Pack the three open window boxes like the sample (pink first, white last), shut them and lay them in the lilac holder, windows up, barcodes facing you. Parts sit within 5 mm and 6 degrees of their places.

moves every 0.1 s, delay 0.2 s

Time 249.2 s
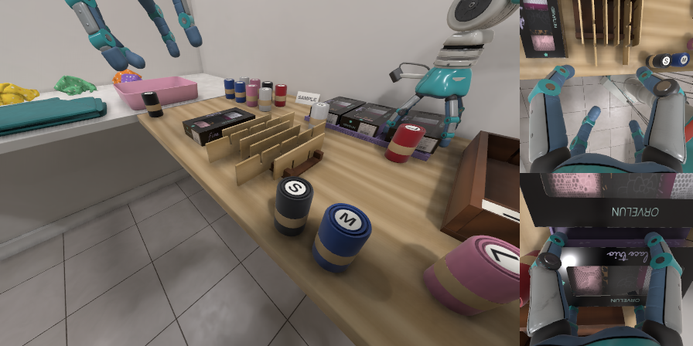C539 R593543345505600497600495497126t500428622i572500623m500573622r427500622e612462282 L465503314526597499596474496068t500560623i563500623m500478623r438500623e385449284

Rt499515504i480503505m493475506r518502505
Rt499515504i481503505m493475506r518502505
R500499500t499507502i490501503m497488504r509501503
Rt500501500i500500501m500500501r500500501
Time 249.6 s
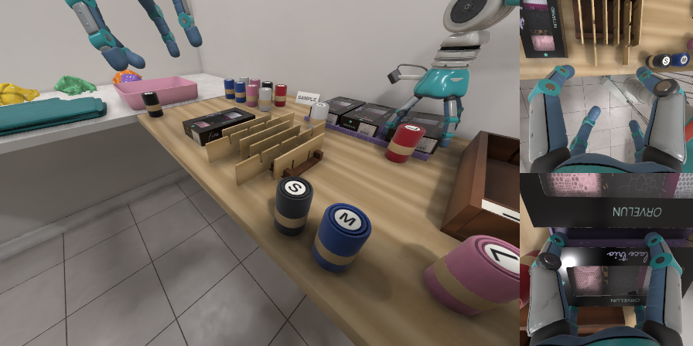C539 R593543345506600496600494497126t500428622i572500623m500573622r427500622e610463283 L465503314526597499596474496068t500560623i563500623m500478623r438500623e385449284

Rt500499500i501500500m500501500r499500500
Rt500498500i502500500m500502500r498500500
Rt500497499i502500499m500502499r498500499
Rt500494497i506500496m500505497r495500497
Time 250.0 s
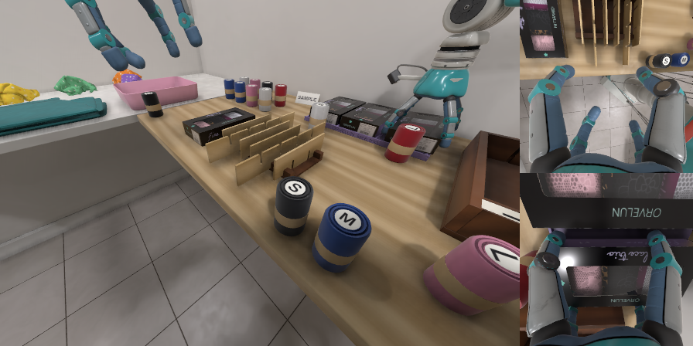C539 R593543345506600496600494497126t500425621i575500622m500576621r424500621e610463283 L465503314526597499596474496068t500560623i563500623m500478623r438500623e385449284

Rt500491494i509500493m500508494r492500494
Rt500491494i509500493r492500494
Rt500497498i504500497m500504498r496500498
Ri501500500m500501500r499500500
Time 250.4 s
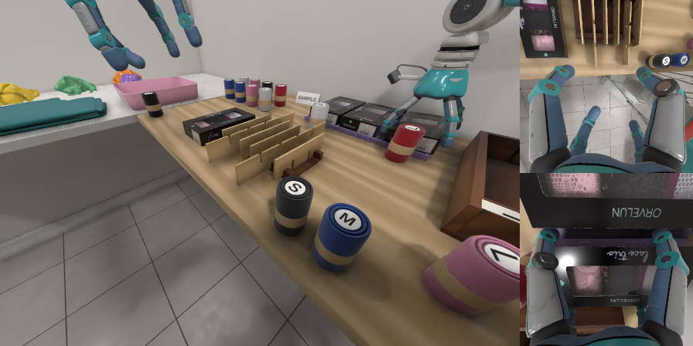C539 R593543345506600496600494497126t500417617i581500618m500582617r418500617e610463283 L465503314526597499596474496068t500560623i563500623m500478623r438500623e385449284

Rm500499501r502500501
Rt500501501m500498501r502500501
R500498499502500502500
R500496499504500504500e509495493
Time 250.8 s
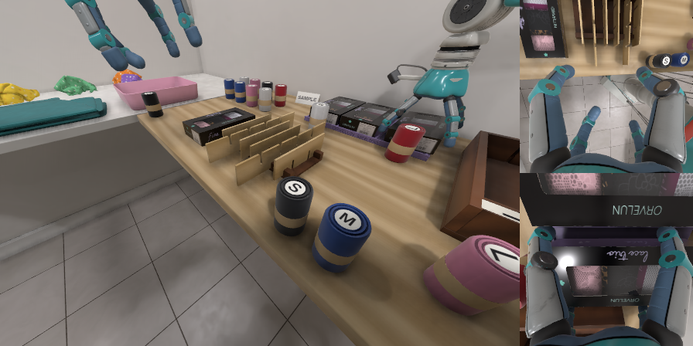C539 R593543345506600496600494497126t500416616i584500616m500585616r416500616e610463283 L465503314526597499596474496068t500560623i563500623m500478623r438500623e385449284

R502494499507501507500e515492489
R502493499510501510500
R502493498510500511500
R502493498509500509500
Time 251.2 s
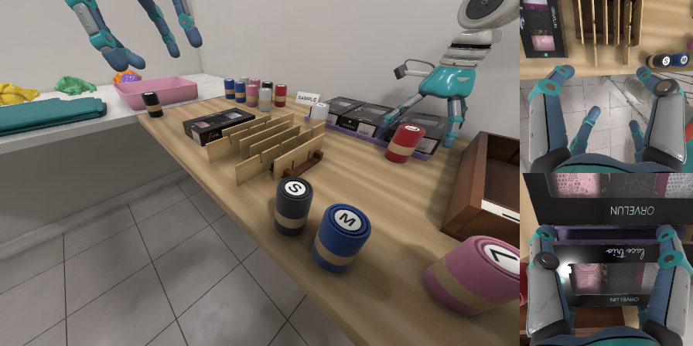C539 R594542346498600504600502496126t500416617i583500617m500583617r417500617e614461280 L465504314526597499596474496068t500560623i563500623m500478623r438500623e385449284

R500495500507500506500
R497497503504500504500
R496499504502500502500
R495500504
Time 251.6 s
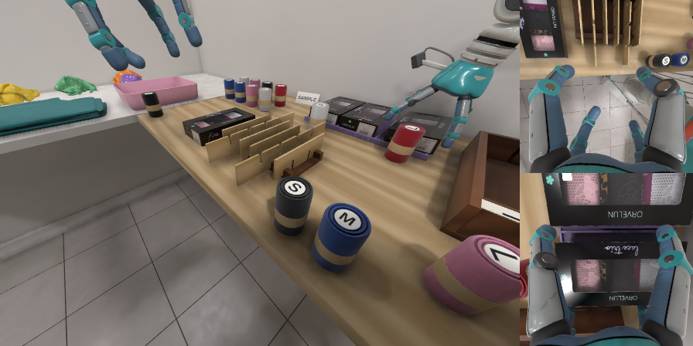C539 R593540346486598516599515497126t500416617i583500617m500583617r417500617e622460274 L465503314526597499596474496068t500560623i563500623m500478623r438500623e385449284

R494500505
R494500506
R496499504
R498499501
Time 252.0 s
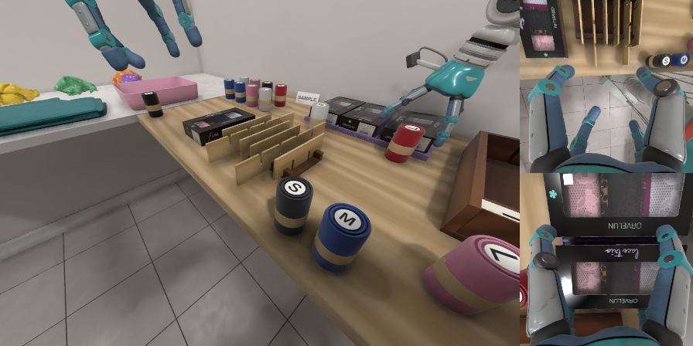C539 R591540349485597517599516497126t500416617i583500617m500584617r416500616e621461275 L465503314526597499596474496068t500560623i563500623m500478623r438500623e385449284

Rr502500501
hold
Rm500499501
R498498500m500498501
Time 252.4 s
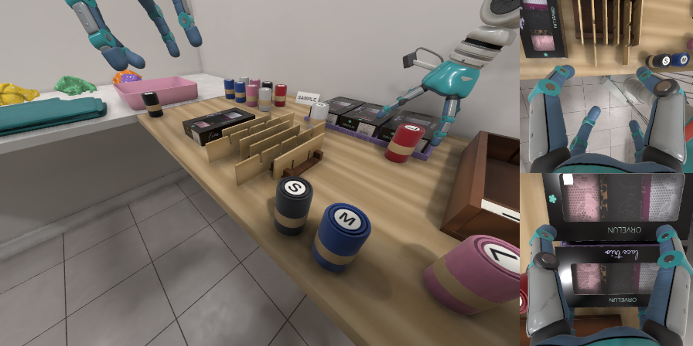C539 R591540349485597517599516497126t500416617i583500617m500584616r416500616e620462276 L465503314526597499596474496068t500560623i563500623m500478623r438500623e385449284

R497498501r503500502
R496498501
R497498501
Rm500497502
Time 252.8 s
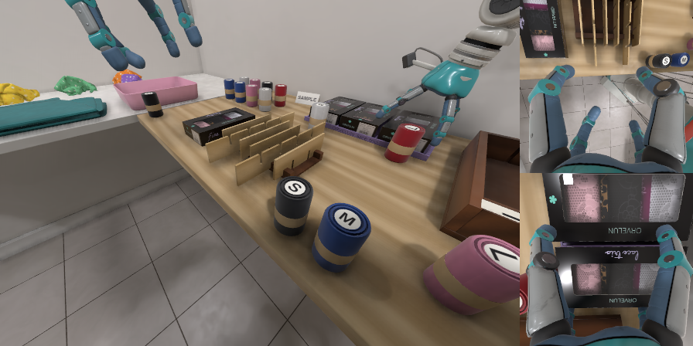C539 R590540349485598517599516497126t500416617i583500617m500585616r415500616e619462276 L465503314526597499596474496068t500560623i563500623m500478623r438500623e385449284

Rr504500502
hold
R499498500m500497501
Rm500497501r503500502
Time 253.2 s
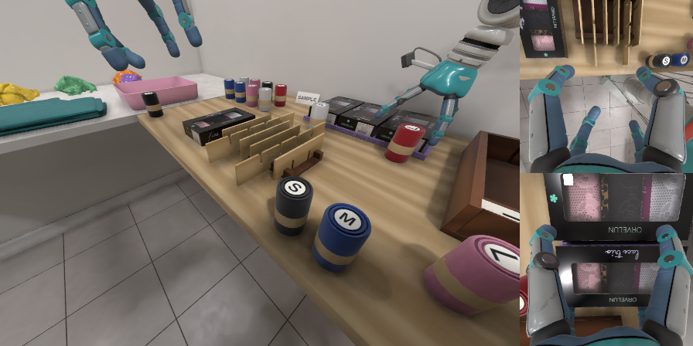C539 R590540350485597517599516497126t500416617i583500617m500584617r417500617e619462276 L465503314526597499596474496068t500560623i563500623m500478623r438500623e385449284

hold
hold
hold
Rm500499501
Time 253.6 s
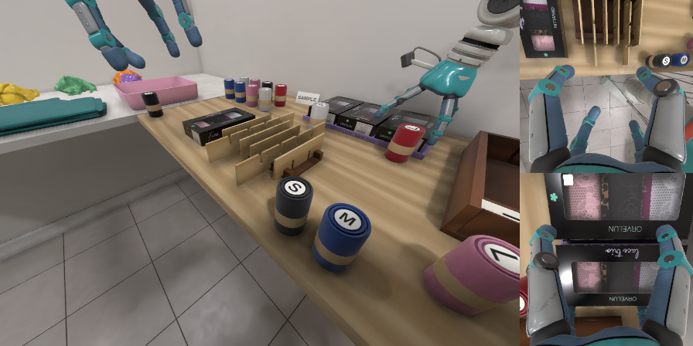C539 R590540350485597517599516497126t500416617i583500617m500582617r418500617e619462276 L465503314526597499596474496068t500560623i563500623m500478623r438500623e385449284

Rr501500501
R501491498r501500500
R502480497m500500501
R502468496m500501499r499500499
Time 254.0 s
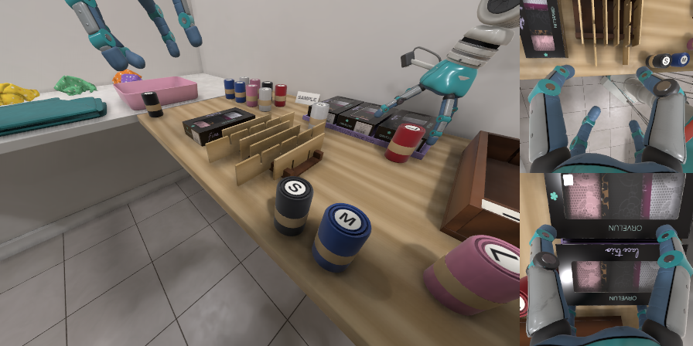C539 R589540350485597517599516497126t500416617i583500617m500582617r418500618e619462276 L465503314526597499596474496068t500560623i563500623m500478623r438500623e385449284

R501460494r498500499
R500455492m500501499r498500499
R499453489e506474488
R499460489
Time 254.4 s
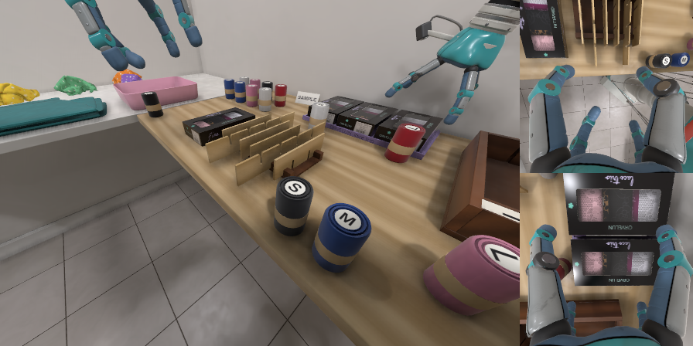C539 R590526348485597517599516497126t500416617i583500617m500582617r418500618e622456273 L465503314526597499596474496068t500560623i563500623m500478623r438500623e385449284

R500470491
R500483494
hold
hold
